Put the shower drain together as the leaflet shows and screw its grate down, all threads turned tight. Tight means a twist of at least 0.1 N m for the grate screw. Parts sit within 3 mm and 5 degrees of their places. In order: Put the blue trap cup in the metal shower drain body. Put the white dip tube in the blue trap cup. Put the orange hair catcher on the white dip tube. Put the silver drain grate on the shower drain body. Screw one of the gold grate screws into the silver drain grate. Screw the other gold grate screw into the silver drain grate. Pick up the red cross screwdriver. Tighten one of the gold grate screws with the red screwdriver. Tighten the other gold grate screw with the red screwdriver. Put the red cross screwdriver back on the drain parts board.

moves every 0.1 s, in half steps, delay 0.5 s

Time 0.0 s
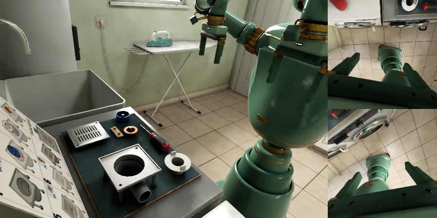C529 R551557458501600500467501594110e550509531 L583551371500600501466500594110e638510324

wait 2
B503498502
B506497504
R498500500 L498500500 B508495505
B511493507
B513492509
B515491510
B518490511
B520488513
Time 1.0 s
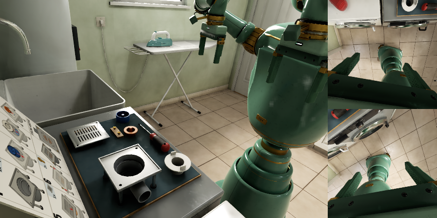C529 R549557458501600500466501594110e547509531 L582551370500600501465500594110e636510324

B522487514
R500500502 B524486515
B526485516
B527485517
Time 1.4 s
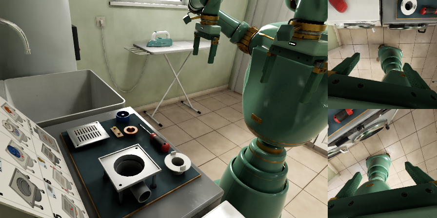C529 R542557456501600500464501593110e537509529 L577551370500600501463500593110e633510325

B527484518
B528483518
B529483518
B529484518
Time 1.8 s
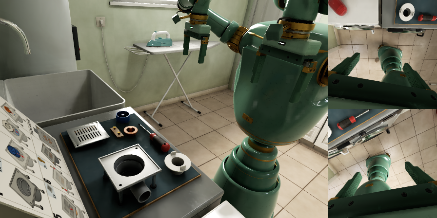C529 R531557454501600500460501591110e522509526 L570551369500600501459500591110e627510327

B528484519
B528484518
B527484517
B526484517
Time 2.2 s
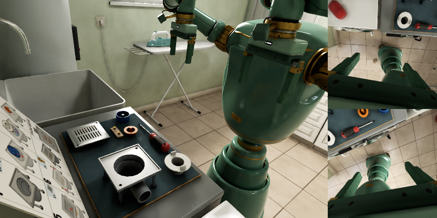C529 R517557450501600500455501589110e505509521 L561551367500600501454500589110e620510328

B526485517
B524486515
B522487514
B521488513
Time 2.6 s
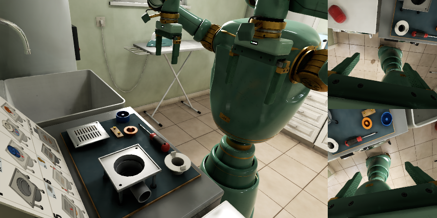C529 R504557444501600500450501587110e488509515 L552551364500600501449500586110e613510328

B519489512
B516490511
B514492509
B511494507
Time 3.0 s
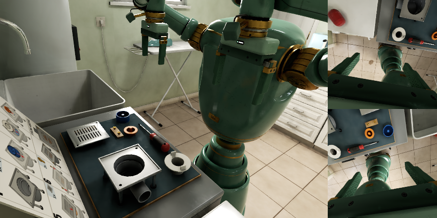C529 R492557439501600500446501584110e473509510 L544551361500600501445500584110e607510329

B508495505
B506496504
hold
hold
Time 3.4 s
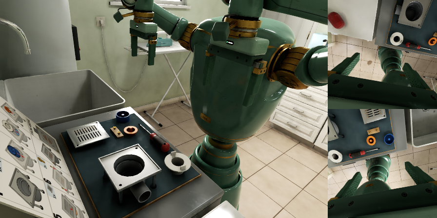C529 R484557435501600500443501582110e463509505 L538551359500600501442500582110e603510329

hold
R502500500 L502500500
R498510500e496514496 L498510500e502500502
R498528500e490536495 L498526500e502512502
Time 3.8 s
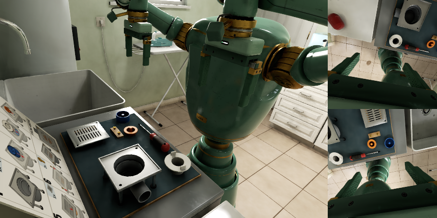C529 R480557434501600500442501581110e460509503 L536551358500600501441500581110e602510329

R498542500e483552493 L498542500e500526500
R498550498e483556491 L498552498e502528500
R500548500e483552493 L500548500502500500500e504520504
R502540502e485546493 L502538502e507512507
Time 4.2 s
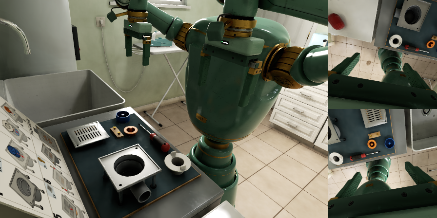C529 R480557434501600500442501581110e459510503 L536551358500600501441499581110e602510329

R502532502e488540495 L502530502e507500515
R502532502e487540493 L502532502e514484529
R502526502e489538493 L502526500e515488531
Re494524495 L502512500e509502517
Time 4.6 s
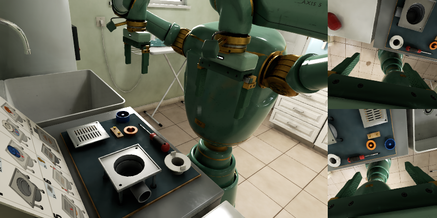C529 R480567433501600500442501581110e456522502 L536561358501600501441500581110e602516329

R504500502
L502498500
R502500502 L502498500498500500500
L500500500
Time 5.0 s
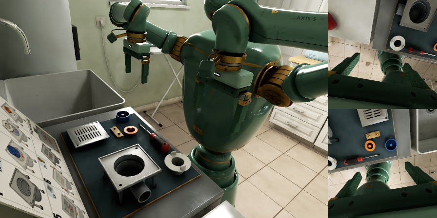C529 R480575433501600500442501581110e453531501 L536569358501600501441499581110e605514334

R498502500500502500460 L498504500500502500460
R490514503500522500460 L500520494500522500460e492532475
R481532508500544500460 L499540488500548500460e486564453
R471548510500564500460 L496558480500570500460e484576451
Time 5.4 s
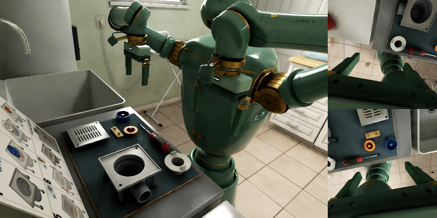C529 R481575434501600500442501581110e453532500 L536569358500600501441499581110e605515335

R465554513500578500463 L496568476498582500460
R463558515500584502500 L496570476498586500467
R463560515500582502500 L496570478498586500500
R465566513500580502500 L496564478500578500500
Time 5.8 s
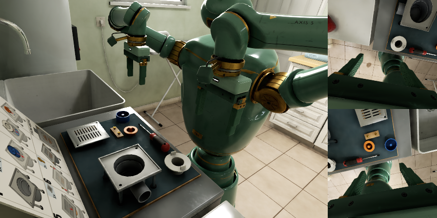C529 R479577434501600500451501587059e452534502 L536572357500600501451500587070e604521330

R467570513500572500500 L499552482500564500500
R481564508498546500500 L499530490498540500500
R494550504498520502500
R500526502
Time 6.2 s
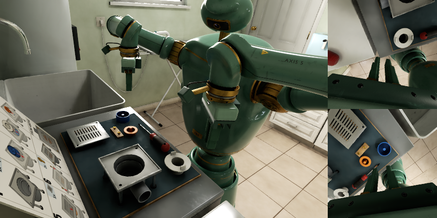C529 R471590437500600500507500600022e450543507 L535587352500600500510500599003e601536322

L502500500
R502500500
hold
R500502502
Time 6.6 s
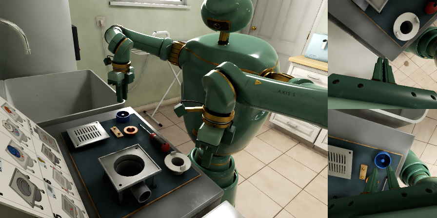C529 R465604439501600500549500587022e449552510 L534596349500600500548500588003e601542320

R502514502
R502532502
R502544502
R504548502500500498500
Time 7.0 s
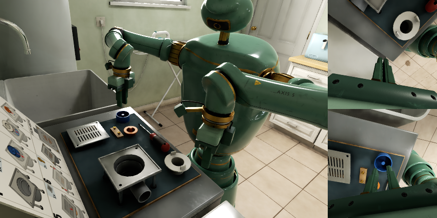C529 R465607439500600500549500587022e448552510 L534596349500600500548500588003e601542320

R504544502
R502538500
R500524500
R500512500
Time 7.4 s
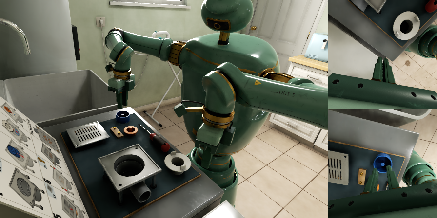C529 R465611439500600500549500587022e448555510 L534596349500600500548500588003e601542320

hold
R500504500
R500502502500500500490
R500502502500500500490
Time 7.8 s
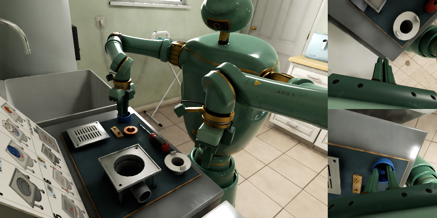C529 R466620439501600500549499587021e448560510 L534596349500600500548500588003e601542320

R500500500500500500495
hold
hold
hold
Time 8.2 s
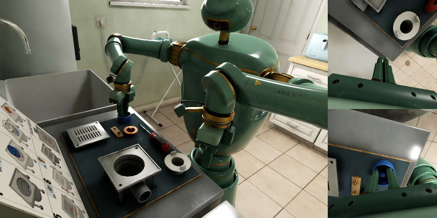C529 R466621439501600500549500587019e448560510 L534596349500600500548500588003e601542320

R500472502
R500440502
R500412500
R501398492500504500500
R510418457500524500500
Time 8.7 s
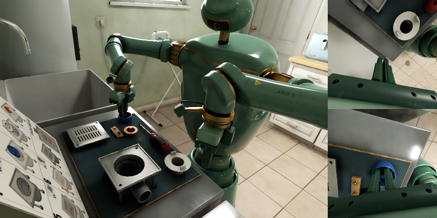C529 R466622439501600500549500587011e448560509 L534596349500600500548500588003e601542320

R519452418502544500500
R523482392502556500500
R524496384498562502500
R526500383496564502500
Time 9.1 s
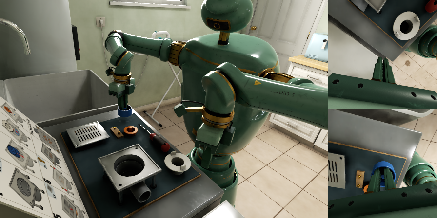C529 R466607439501600500549500587011e449552510 L534596349500600500548500588003e601542320

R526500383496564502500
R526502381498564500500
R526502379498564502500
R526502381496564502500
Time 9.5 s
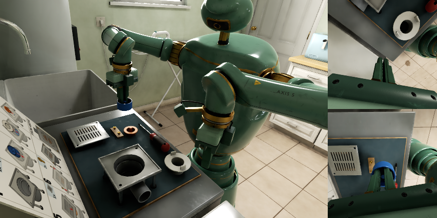C529 R470598421501600501575498566011e448549486 L534596349500600499548500588003e601542320

R526502383496564502500
R526502383496564502500
R524500384496562502500
R521500394496556502500
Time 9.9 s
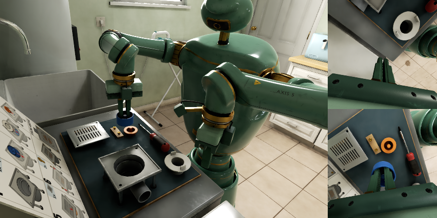C529 R476599396501600501597499523011e454550461 L534596349500600499548500588003e601542320

R517500414496544502500
R510500453496526502500
R503500484
hold
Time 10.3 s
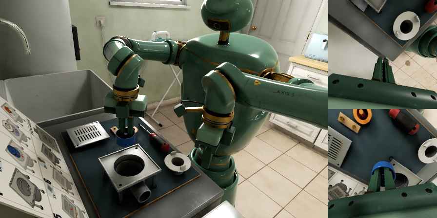C529 R482599371501600501597499476011e470551438 L534596349500600499548500588003e601542320

hold
R504514500
R506530501
R504542502
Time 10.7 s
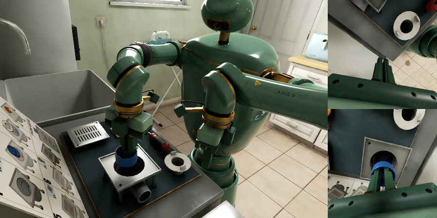C529 R485599356500600500587500451011e483551428 L534596349500600500548500588003e601542320

R502546502
R502548500
R500548500
R500544500
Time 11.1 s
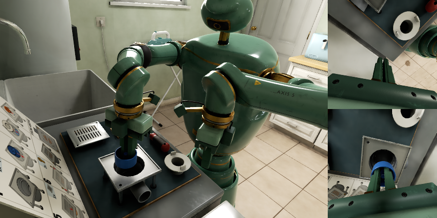C529 R485602356500600500587500451011e482553428 L534596349500600500548500588003e601542320

R498544496e500534498
R497536492
R498524494
R498520496
